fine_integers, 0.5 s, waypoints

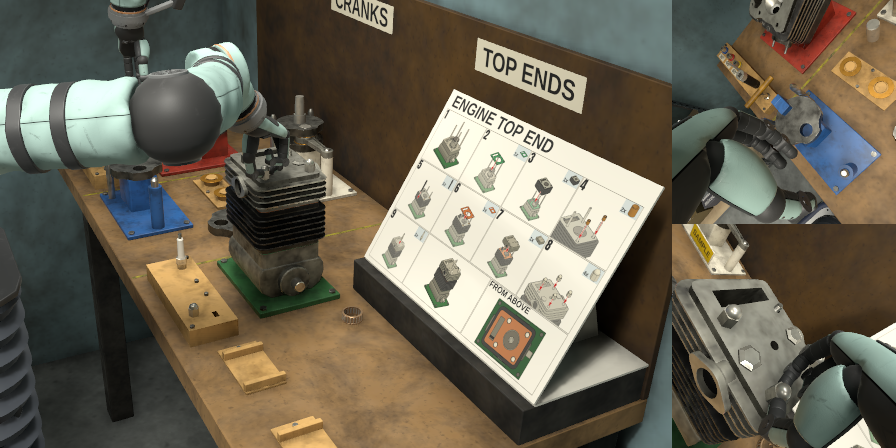R 544 -111 993, -1 -1 -100, 95 31 -1, 3, tips 15 27 89, 17 50 91, 5 37 56. L 455 229 1047, -1 -42 -91, 0 -91 42, 32, tips 13 -16 105, 20 -61 105, 5 -62 105. Base. Camera 96 -1165 1477, 42 79 -44, 89 -46 2
54399,-11102,99255,-18380,-25438,185,332,1482,2734,8943,1652,4976,9150,549,3675,5617,45519,22941,104683,27075,-58,-155,3249,1276,-1642,10486,2030,-6124,10545,512,-6179,10533,0,0,0

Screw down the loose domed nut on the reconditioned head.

54177,-11034,99322,-28734,-12795,32,0,1549,3418,8634,1721,4129,8682,550,3727,5351,45528,23012,104681,27070,-59,-141,3255,1239,-1614,10488,2047,-6143,10582,503,-6212,10522,-5,-6,-2
